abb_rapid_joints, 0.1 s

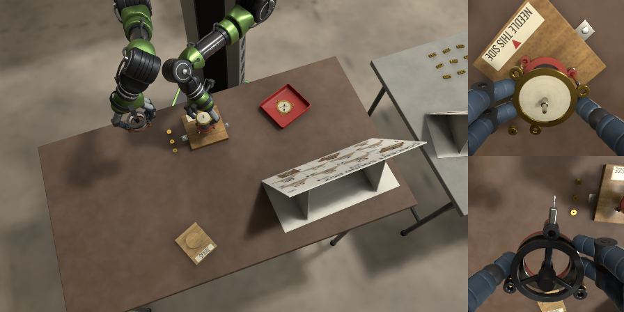R joints -30 21 95 -39 -100 -118, 561 -24 280, 0 0 -100, -71 70 0, 50, tips 0 -34 145, 12 32 147, -12 34 147. L joints -28 -4 97 -40 -101 -82, 412 123 110, 0 0 -100, 26 97 0, 51, tips 0 34 145, 12 -35 147, -12 -33 146. Torso joints 828. Base. Camera 1036 419 1341, -38 -12 -92, -27 96 -1
T_ROB_R: MoveAbsJ [-29.9,20.6,94.6,-38.8,-99.7,-117.9], vmax, fine, tool0;
T_ROB_R: g_MoveTo 50.4;
T_ROB_R: Set_thumb [0.0,-34.3,145.4];
T_ROB_R: Set_index [11.5,32.2,146.7];
T_ROB_R: Set_middle [-11.5,34.3,146.6];
T_ROB_L: MoveAbsJ [-28.3,-4.3,97.4,-39.8,-100.7,-81.8], vmax, fine, tool0;
T_ROB_L: g_MoveTo 51.0;
T_ROB_L: Set_thumb [0.0,34.1,145.0];
T_ROB_L: Set_index [11.5,-35.2,146.7];
T_ROB_L: Set_middle [-11.5,-32.9,146.3];
Set_torso [828.1];
Set_base [0.0,0.0,0.0];

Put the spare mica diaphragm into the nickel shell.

T_ROB_R: g_MoveTo 34.9;
T_ROB_R: Set_thumb [0.0,-24.7,143.6];
T_ROB_R: Set_index [11.5,25.9,145.7];
T_ROB_R: Set_middle [-11.5,25.2,145.5];
T_ROB_L: MoveAbsJ [-27.2,-3.7,95.7,-38.3,-100.0,-81.8], vmax, fine, tool0;
T_ROB_L: g_MoveTo 36.0;
T_ROB_L: Set_thumb [0.0,26.9,143.6];
T_ROB_L: Set_index [11.5,-27.4,145.7];
T_ROB_L: Set_middle [-11.5,-27.5,145.6];
Set_base [0.1,-0.1,0.0];
